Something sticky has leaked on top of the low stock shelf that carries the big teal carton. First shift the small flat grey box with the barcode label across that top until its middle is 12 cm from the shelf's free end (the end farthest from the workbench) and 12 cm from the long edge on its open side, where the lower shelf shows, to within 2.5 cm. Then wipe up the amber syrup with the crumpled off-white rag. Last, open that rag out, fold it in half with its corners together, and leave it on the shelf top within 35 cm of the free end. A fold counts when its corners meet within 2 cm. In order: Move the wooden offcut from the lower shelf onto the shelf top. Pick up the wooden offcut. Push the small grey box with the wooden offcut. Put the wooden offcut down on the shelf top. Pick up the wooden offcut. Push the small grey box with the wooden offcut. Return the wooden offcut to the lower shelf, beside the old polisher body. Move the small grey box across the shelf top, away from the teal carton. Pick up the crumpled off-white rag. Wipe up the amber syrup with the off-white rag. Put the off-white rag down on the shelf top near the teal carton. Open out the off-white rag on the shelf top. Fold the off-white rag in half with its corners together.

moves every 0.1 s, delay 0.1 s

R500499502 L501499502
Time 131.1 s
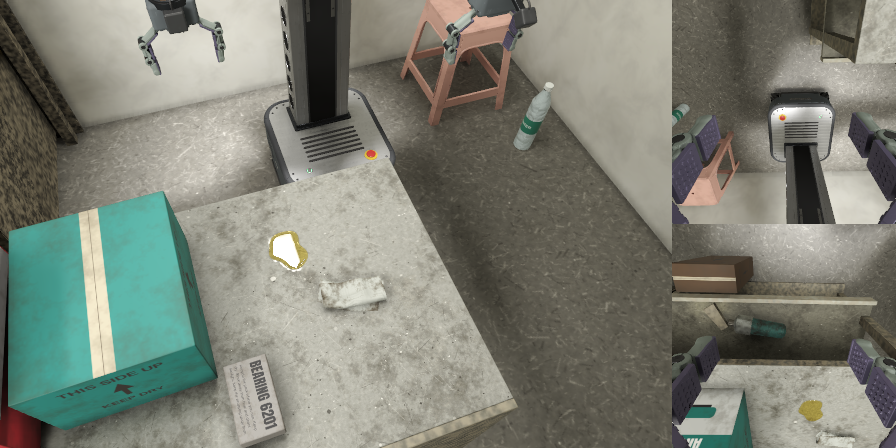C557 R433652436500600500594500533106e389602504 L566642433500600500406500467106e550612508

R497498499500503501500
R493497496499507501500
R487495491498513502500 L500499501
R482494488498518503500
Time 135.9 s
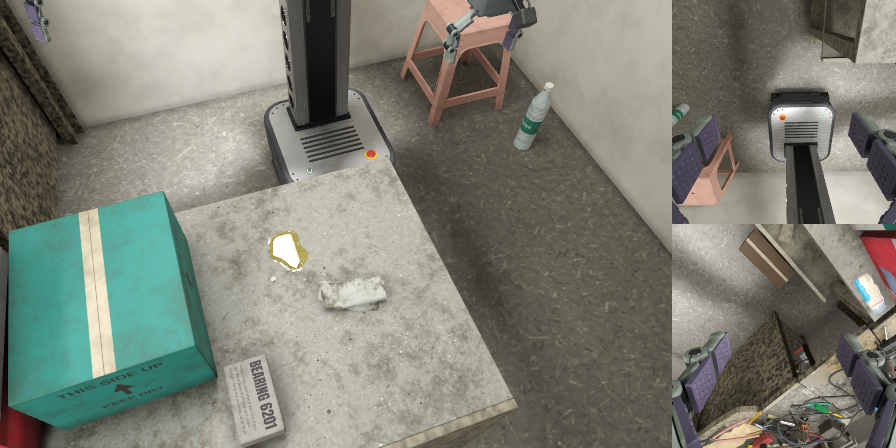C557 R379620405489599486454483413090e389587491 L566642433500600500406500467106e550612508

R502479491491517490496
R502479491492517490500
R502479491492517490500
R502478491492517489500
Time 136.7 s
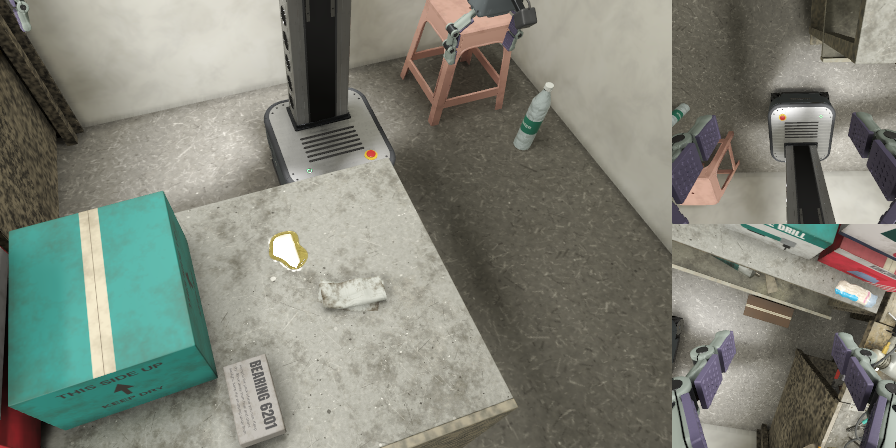C557 R379606397506595469418486444084e389582489 L566642433500600500406500467106e550612508

R501476493493516487500
R501478494494515488500
R500481496495512490500
R501487498497508493500
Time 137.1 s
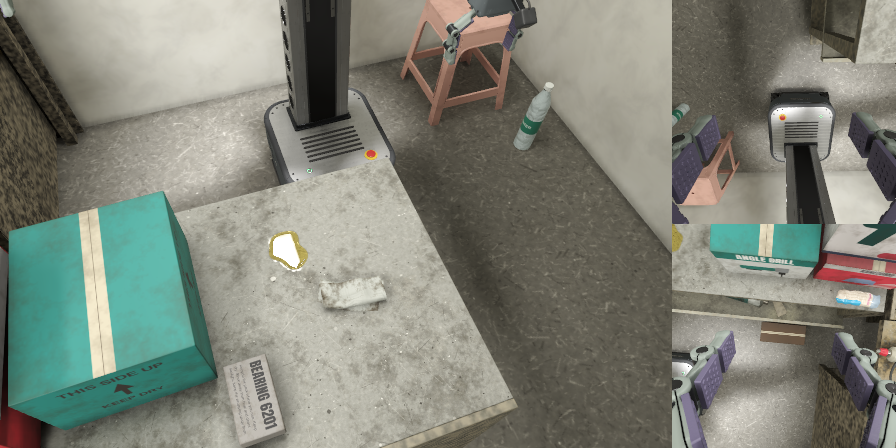C557 R379598393513591460408496462084e389580489 L566642433500600500406500467106e550612508

R501493500
R501497502
hold
hold
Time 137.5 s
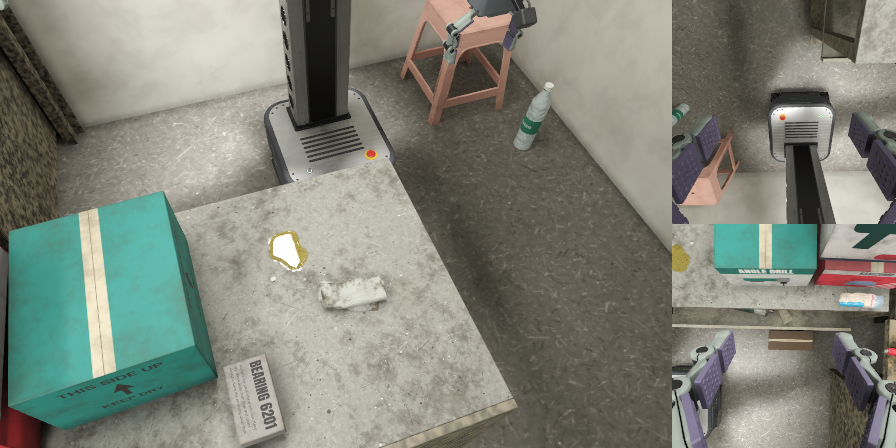C557 R379595393515589458406500466084e389579489 L566642433500600500406500467106e550612508

hold
hold
R502498504
R502498505
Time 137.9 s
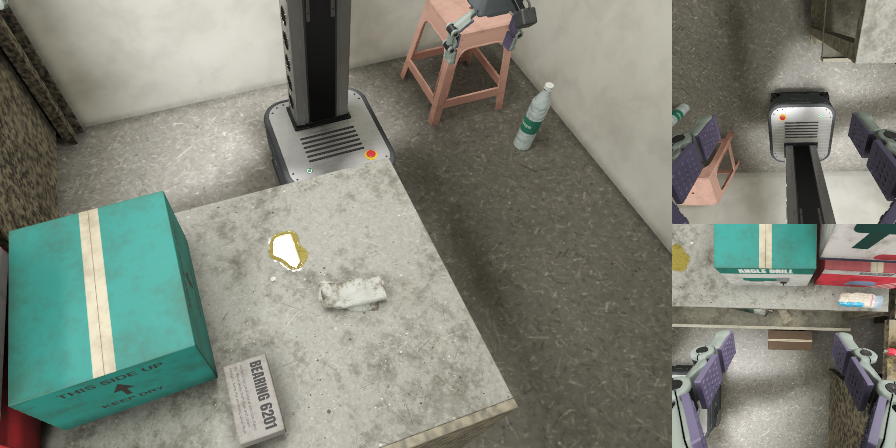C557 R379595393515589458406500466084e389579489 L566642433500600500406500467106e550612508

R502498505
hold
hold
hold
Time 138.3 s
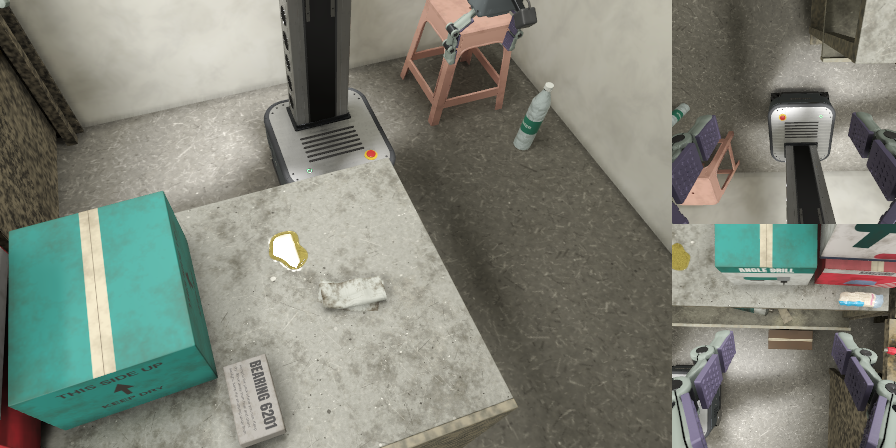C557 R380595393515589458406500466084e388578490 L566642433500600500406500467106e550612508

hold
R502501503 L501502502
R501505503e501507499 L501505502e501505499
R501509503e501512499 L501510502e501510499
